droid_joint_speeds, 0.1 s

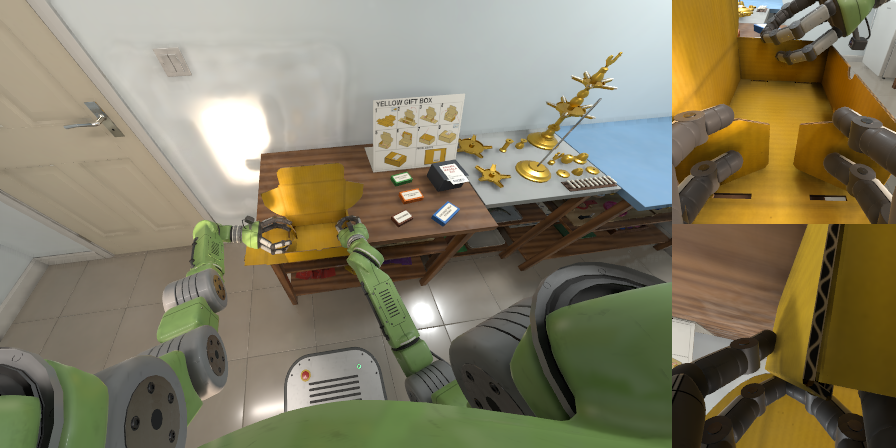R joints -16 -29 35 97 -3 -55 -70, 557 -116 852, 85 2 -53, -16 96 -22, 5, tips 19 -11 146, 18 11 143, -18 6 148, -18 -4 147. L joints 17 24 26 20 118 -129 24, 546 101 839, -3 -98 -22, -100 2 3, 67, tips 18 40 147, 18 -42 146, -18 -38 146, -18 38 146. Torso joints 679. Base. Head -8 55. Camera 101 -9 1515, 57 -8 -82, -14 -99 0

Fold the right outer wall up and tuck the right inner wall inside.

[-0.01, 0.04, -0.04, 0.12, 0.05, -0.13, 0.02, 1.00, 0.002, -0.009, -0.007, 0.000, 0.000, 0.000, 0.000, 0.000, 0.000, 0.000, 0.000, 0.000, 0.00, -0.11, 0.14, 0.06, 0.01, -0.01, 0.06, 0.50, 0.000, 0.000, 0.000, 0.000, 0.000, 0.000, 0.000, 0.000, 0.000, 0.000, 0.000, 0.000, -0.013, 0.000, 0.000, 0.00, 0.00, 0.00]
